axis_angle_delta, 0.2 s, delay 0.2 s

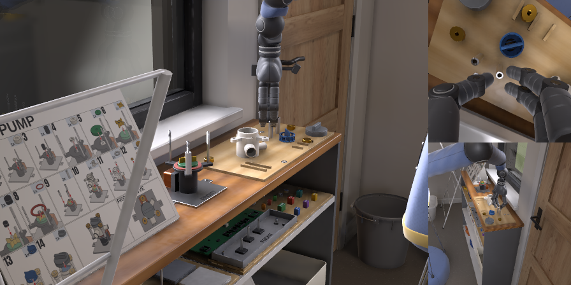R 687 -230 927, -1 -1 -100, -50 87 0, 18, tips 0 -21 176, 15 20 178, -15 20 178. Camera -175 1274 1427, 54 -78 -32, -82 -57 0

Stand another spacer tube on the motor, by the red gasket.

position: 0.1 0.0 -1.1; rotation: 0.68 -0.68 0.27 0.1; gripper: 1.8; thumb: 0.0 0.0 0.0; index: 0.0 0.0 0.0; middle: 0.0 0.0 0.0
